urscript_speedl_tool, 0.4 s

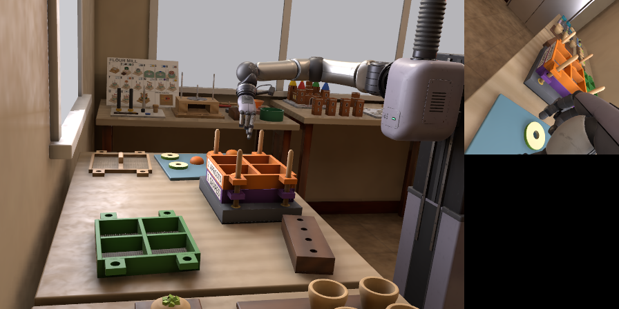R 73 306 1451, 0 100 0, 2 0 -100, 36, tips 13 6 105, 13 73 105, 5 36 62, -8 34 55. Base. Camera 420, 2 25 97, 100 -7 0

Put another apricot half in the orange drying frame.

speedl(in_tool([-0.064, -0.188, 0.084, -0.01, 0.00, -0.31]), a=5)
rq_move(141)
set_thumb([0.000, 0.000, 0.000])
set_index([0.000, 0.000, 0.000])
set_middle([0.000, 0.000, 0.000])
set_ring([0.000, 0.000, 0.000])
set_base([0.000, 0.000, 0.000])
